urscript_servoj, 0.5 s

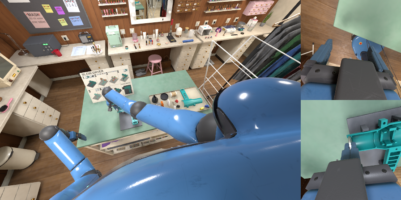R joints -27 48 33 0 -82 38, 612 56 83, -1 -1 -100, -20 -98 1, 5. L joints 23 8 105 0 -112 -23, 441 371 121, 1 0 -100, 1 -100 0, 94. Torso joints 827. Base. Camera 95 -30 860, 50 -23 -83, -42 -91 0
servoj([-0.4723, 0.8330, 0.5772, 0.0012, -1.4248, 0.6697]) # right
rq_move(242) # right
servoj([0.4096, 0.1314, 1.8341, 0.0043, -1.9614, -0.4015]) # left
rq_move(0) # left
set_torso([0.827])
set_base([0.000, 0.000, 0.0000])

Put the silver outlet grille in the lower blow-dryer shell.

servoj([-0.4731, 0.8660, 0.4947, -0.0038, -1.3825, 0.6716]) # right
rq_move(255) # right
servoj([0.4089, 0.1327, 1.8320, 0.0040, -1.9611, -0.4009]) # left
set_base([0.000, 0.000, 0.0001])
